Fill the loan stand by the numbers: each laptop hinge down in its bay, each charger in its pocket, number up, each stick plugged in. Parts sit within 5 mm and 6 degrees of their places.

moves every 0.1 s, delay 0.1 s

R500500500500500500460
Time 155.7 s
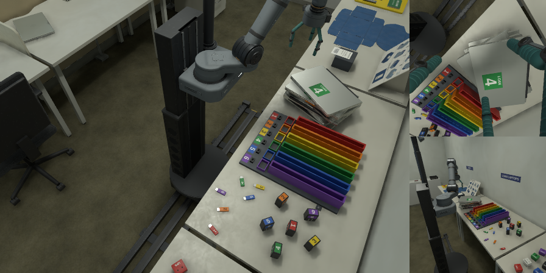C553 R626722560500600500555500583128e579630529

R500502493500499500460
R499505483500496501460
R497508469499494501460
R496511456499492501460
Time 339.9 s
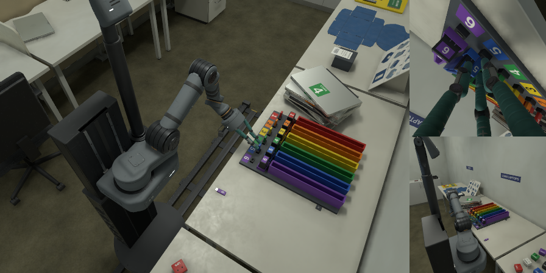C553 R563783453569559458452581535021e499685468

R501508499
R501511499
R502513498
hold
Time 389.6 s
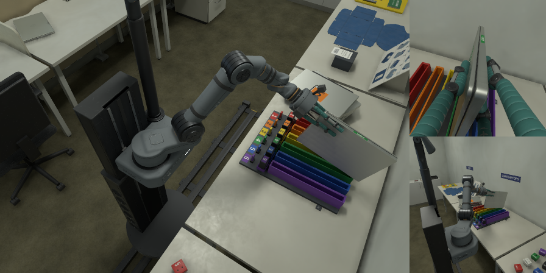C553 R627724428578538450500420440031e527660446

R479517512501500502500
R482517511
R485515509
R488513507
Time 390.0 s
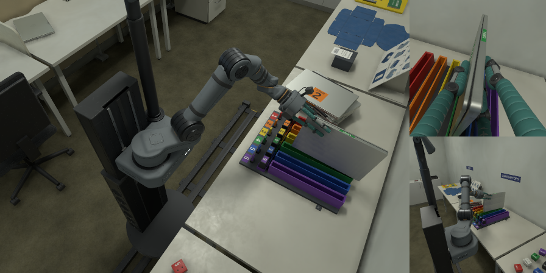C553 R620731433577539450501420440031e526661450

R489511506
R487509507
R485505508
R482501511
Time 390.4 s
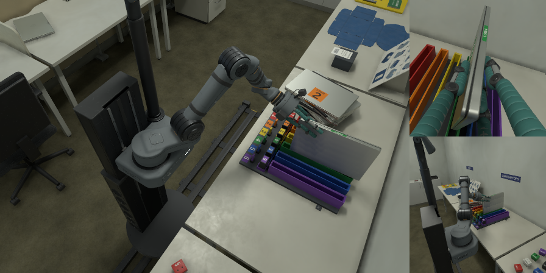C553 R615736436577539450501420440031e525662453

R480498513
R480497512
R483495510
R489495507
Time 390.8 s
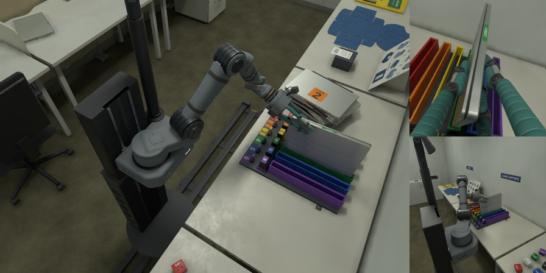C553 R608736440577539450501420439030e521660456

hold
hold
hold
R499502501502499503500
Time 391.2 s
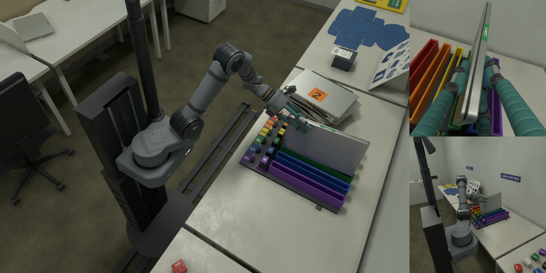C553 R608736441577539449501420440030e521660457

R503506499504499506500
R505510497505500507500
R505513498505500507500
R502515499504499505500
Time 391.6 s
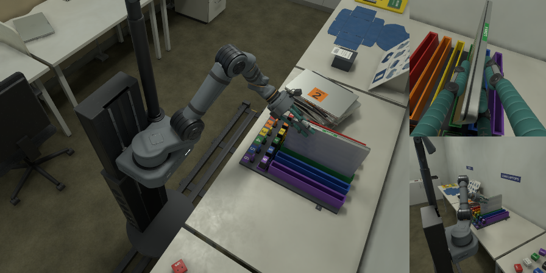C553 R611741438572550452508425434030e523660453

R499514501502499504500
R497511503501500503500
R496507504501499502500
R497503502
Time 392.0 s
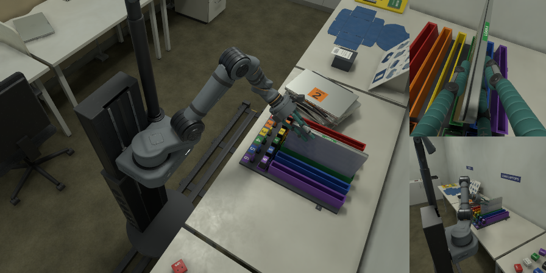C553 R611747439570554454512427433030e526662453

R498500500501500501500
hold
hold
R500501499502500502529
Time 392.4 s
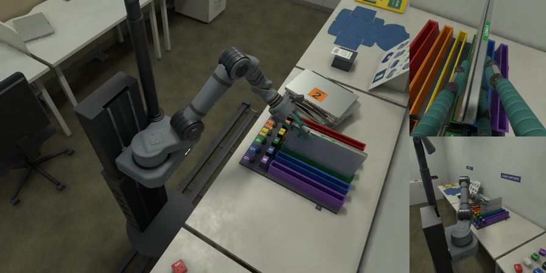C553 R611747439570555454513427432030e526662453

hold
hold
R500501500
hold
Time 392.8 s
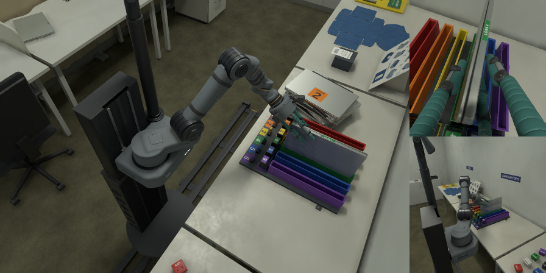C553 R611748439569556455514429431051e526662452

hold
hold
hold
R500488500
R500473500
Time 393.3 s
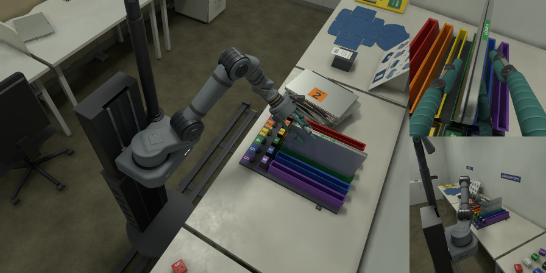C553 R611746439569556455514429431060e525661452

R499460500
R499453500
R500459500
R500471500
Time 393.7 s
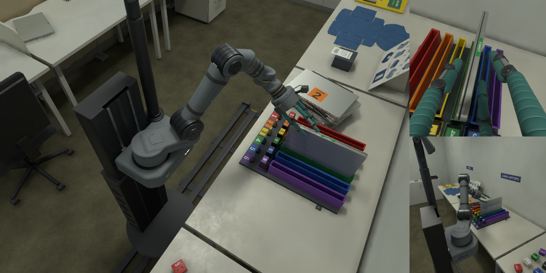C553 R611730439569557456514429431060e517654447

R501485499
hold
R500500500
hold
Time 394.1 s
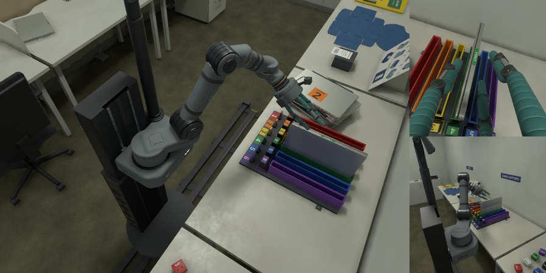C553 R611724438569557455514429431060e515653447

hold
hold
B500502500
B500509500
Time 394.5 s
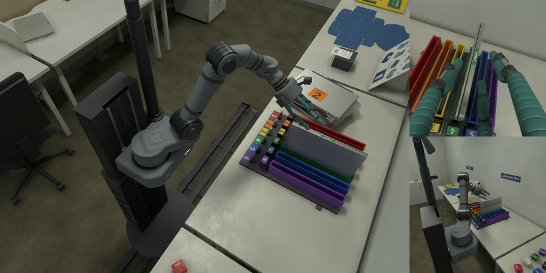C553 R611724439569556455514429431060e515653447

B500519500
B500530500
B500539500
B500546500
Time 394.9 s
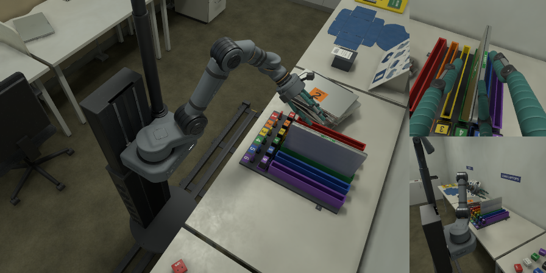C553 R617724449569556455514429431060e522652457

B500553500
B499559500
B499564500
B500567500
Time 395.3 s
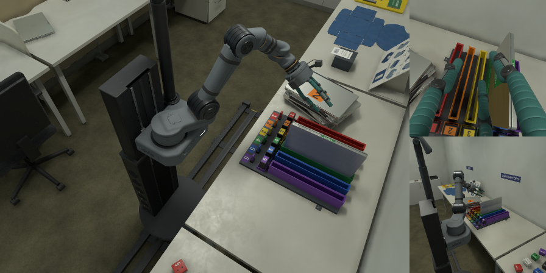C553 R631724470569556455514429431060e535653478

B500569500
B500567500
B500566500
B500562500
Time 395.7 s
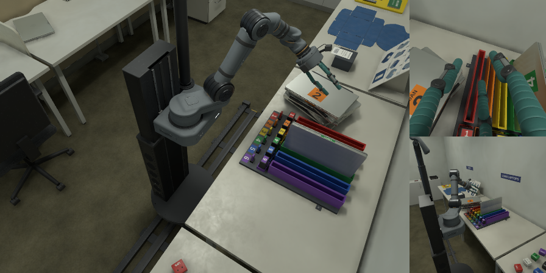C553 R647724495569556455514429431060e551653503

B500557500
B500552499
B500545499
B500537500
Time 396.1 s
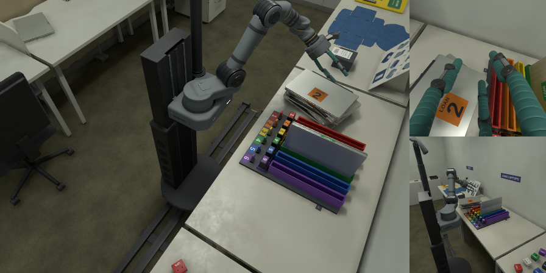C553 R660724514569556455514429431060e564653522

B500528500
B500518500
B500508500
hold
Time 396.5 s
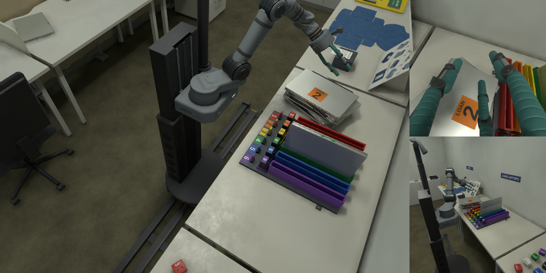C553 R665724522569556455514429431060e569653530

hold
R501500501501501499500 B500500500
R503501504503503498500
R502501504507507496500
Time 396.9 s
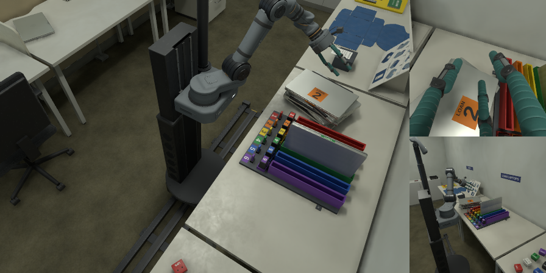C553 R665724522569556455511430430060e569653530

R500500502510511494500
R498500500511513492500
R498501500511513492500
R498501501512513492500
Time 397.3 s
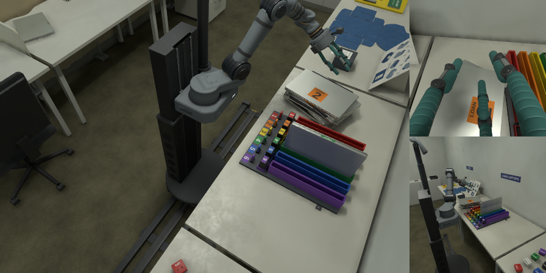C553 R665725522566557451488444418060e571654532

R499500501512513492500
R499500500511513492500
R498500500511513492500
R498500500511513492500
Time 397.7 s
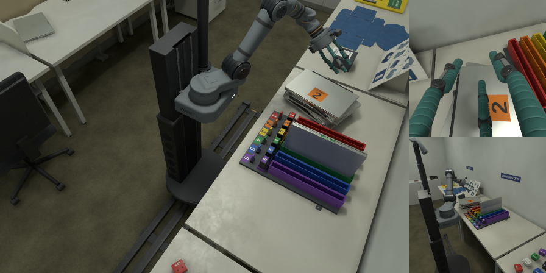C553 R664724523564557448467459415060e572655534

R498501500512513492500
R499501501512513492500
R499500501511513492500
R498500501511513492500
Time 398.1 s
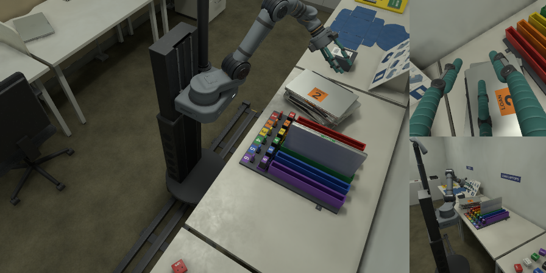C553 R663725523560559446444482419060e573656535

R498501501511513492500
R498501500511513492500
R498501500512513492500
R499500501512512492500
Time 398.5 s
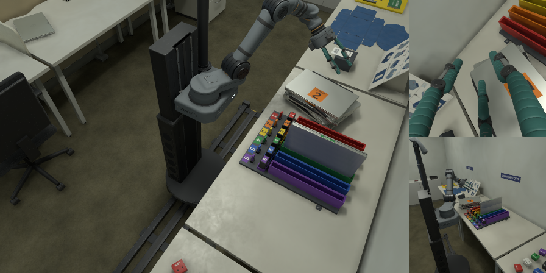C553 R662725523557561445430501429060e573657536

R499500500511512492500
R499500500511513492500
R498501501512513492500
R498501501512513493500
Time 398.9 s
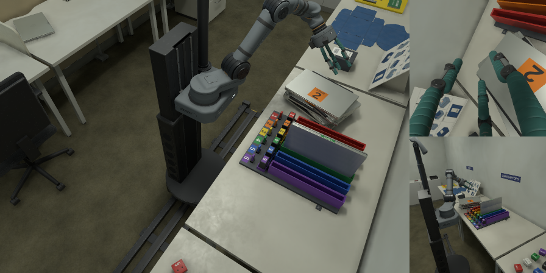C553 R662725524554564445419522446060e574658536

R498500500511513493500
R499501500509510494500
R499501501507507495500
R499500501504504497500
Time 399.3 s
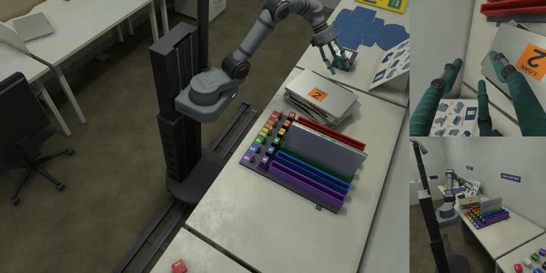C553 R661725524551567446414536463060e574658536

hold
hold
hold
hold
R509508494
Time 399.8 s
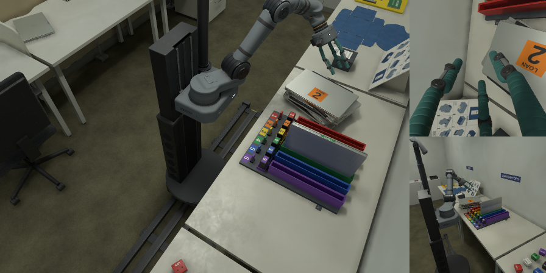C553 R661725524551567446414537465060e574658536

R519518489
R529528483
R534532480500499500500
R536534478
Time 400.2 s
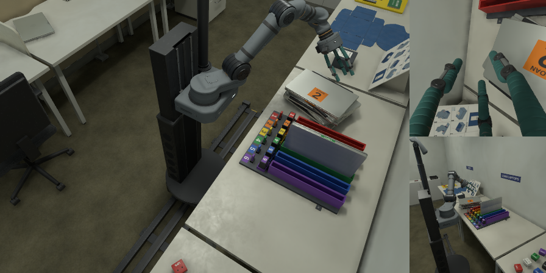C553 R672736517551567446414537464060e584665534

R537535478500498500500
R537535479
R537535478500498499500
R535535480
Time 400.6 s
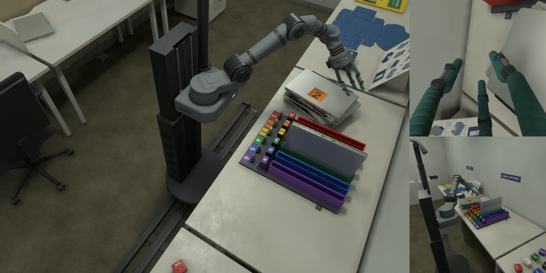C553 R690754506551567447414536463060e598680529

R530534483
R519531490
R506527498
R494514508
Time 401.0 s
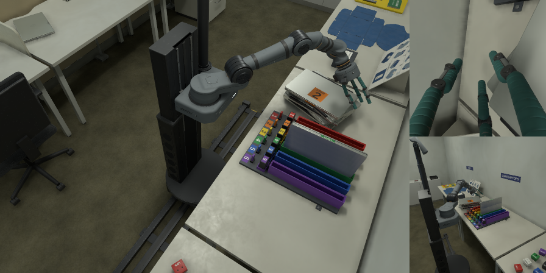C553 R696766503552567447415536463060e605694527

R485504514
R477500518500499500500
R469501522
R465502525
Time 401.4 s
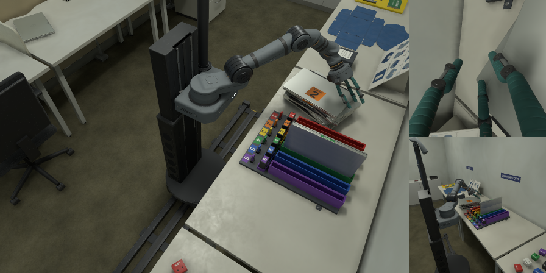C553 R687766509553566448416538462059e600686531

R465502524
R466502523
R466502522e483486520
R468502522
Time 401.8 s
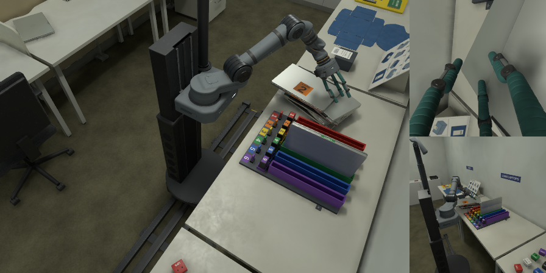C553 R673766519554566448416538462059e593679538

R472500519
R483490511
R491480504499501500500
R485480507497501497500
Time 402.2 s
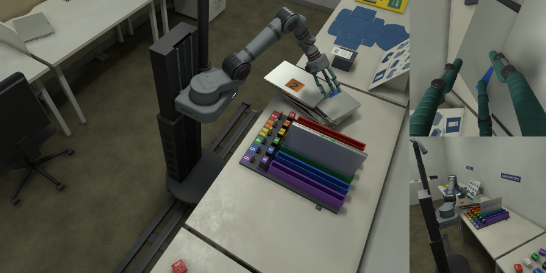C553 R666762524553566447416537462060e588673542

R473487514495500495500
R462494521493500494500
R455497525491500493500
R452499526491501492500
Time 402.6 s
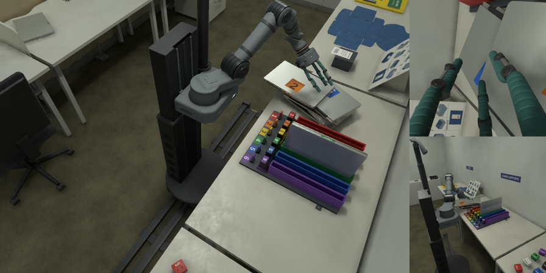C553 R648758534560554441420542457060e578670552

R452499527491501491500
R453499526491501492500
R452499526491501492500
R452499526491501492500
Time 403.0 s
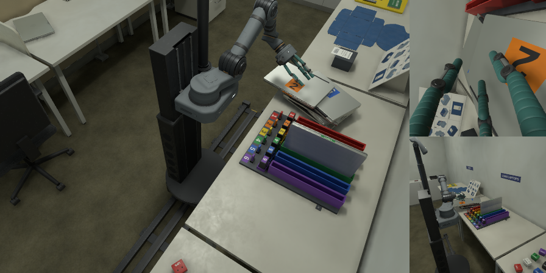C553 R630758544565540436425546452060e566675570

R452499526491500492500
R452501526492500492500
R452502526492501492500
R453502526492501492500
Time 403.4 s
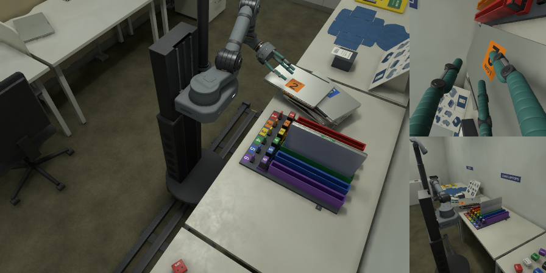C553 R606758557570520431432549445060e550685587

R453503527491500492500
R453505526491500492500
R455506525492500492500
R464504519494500494500
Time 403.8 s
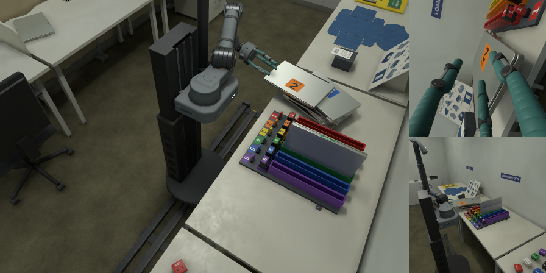C553 R586759568571503430438549439060e532700599

R476503513496501496500
R489502506
hold
hold
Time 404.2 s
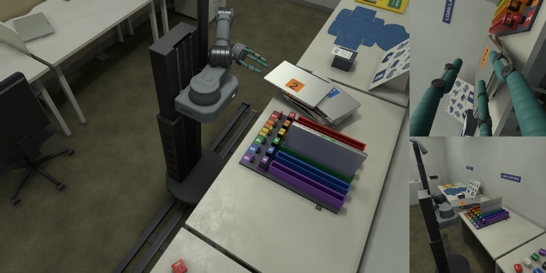C553 R581760570571500429439549438060e526705602

hold
hold
R501500501
hold
hold
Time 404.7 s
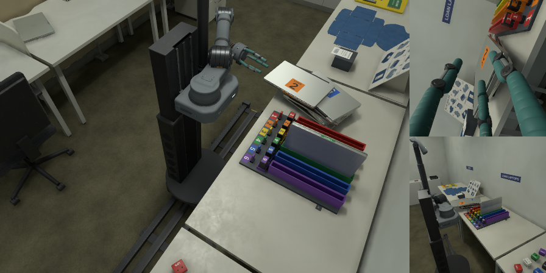C553 R582760570571500429438549438060e527705601

hold
R500510501500499500500
R499521501
R499530500500499500500
R502531497500499500500
